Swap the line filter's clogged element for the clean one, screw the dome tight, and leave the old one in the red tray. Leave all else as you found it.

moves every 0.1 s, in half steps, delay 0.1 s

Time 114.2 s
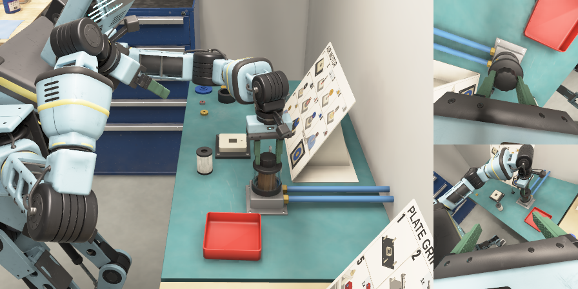C531 R464619515545568558573509433110e435638430 L532692549501600500400501498046e492655613

L500500500501602502500
L497498499500602500500
L497498499500602500500
L500500500500602500500
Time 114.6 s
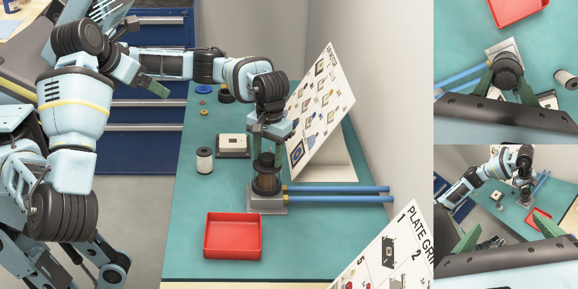C531 R464619515545568558573509433110e435638430 L532692549500600500434500575053e492653614

L500500500498602501500
L500500500498602501500
L500500500500602500500
L500500500500602500500
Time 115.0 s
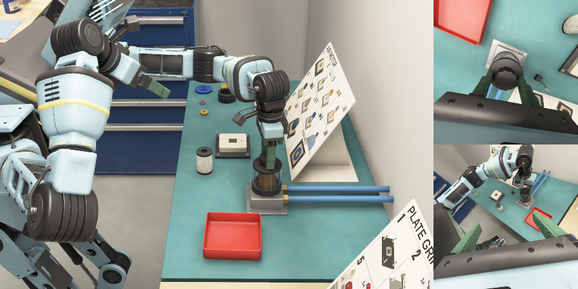C531 R464619515545568558573509433110e435638430 L532692549500600499505501600053e492652614

L500500500500602500500
L500500500500600500500
L500500500500600500500
L500500500500602500500
